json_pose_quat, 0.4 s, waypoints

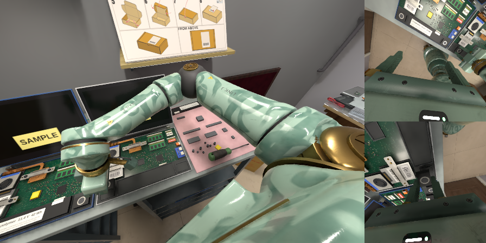R 395 81 62, 7 24 -97, -96 28 0, 29. L 401 284 272, 0 0 -100, 0 -100 0, 110. Base. Head -36 46. Camera 150 -47 478, 56 -41 -72, -59 -81 0
{"right": {"position": [0.395, 0.081, 0.062], "rotation": [0.101, -0.594, 0.794, 0.078], "gripper": 0.029}, "left": {"position": [0.401, 0.284, 0.272], "rotation": [0.000, -1.000, -0.001, 0.000], "gripper": 0.110}, "base": [0.000, 0.000, 0.000], "head": [-0.627, 0.803]}

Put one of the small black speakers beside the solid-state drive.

{"right": {"position": [0.394, 0.097, 0.041], "rotation": [0.105, -0.594, 0.793, 0.079], "gripper": 0.018}, "head": [-0.624, 0.803]}
